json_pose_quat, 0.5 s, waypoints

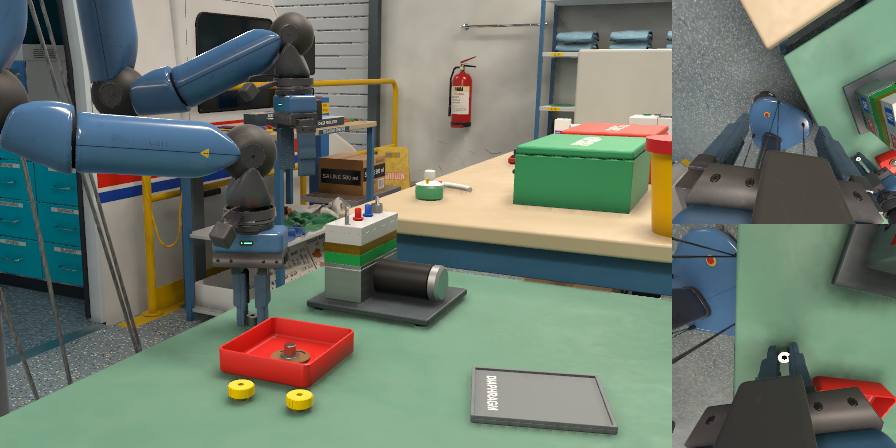R 346 -161 14, 1 0 -100, 98 -17 1, 17. L 414 170 178, 3 0 -100, 31 -95 1, 94. Base. Camera 386 -1166 347, 7 98 -20, 100 -7 0
{"right": {"position": [0.346, -0.161, 0.014], "rotation": [0.001, 0.766, 0.643, 0.003], "gripper": 0.017}, "left": {"position": [0.414, 0.170, 0.178], "rotation": [0.003, 0.988, 0.156, 0.013], "gripper": 0.094}, "base": [0.000, 0.000, 0.000]}

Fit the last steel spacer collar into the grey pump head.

{"right": {"position": [0.402, -0.134, 0.134], "rotation": [0.000, 0.751, 0.660, -0.001], "gripper": 0.008}}
